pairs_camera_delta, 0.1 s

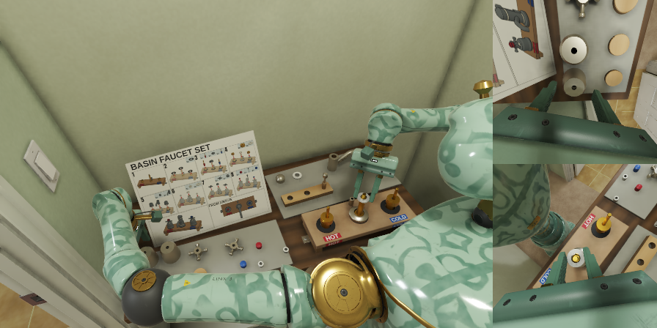R 327 87 827, -14 94 29, -89 -26 38, 31. L -303 248 864, 10 71 70, -3 70 -71, 67. Base. Camera 1675, -10 -71 -70

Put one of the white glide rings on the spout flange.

R: position x=+0 y=+3 z=+3 grip=-4 | base forward=+0 left=+0 turn_left=+0.0
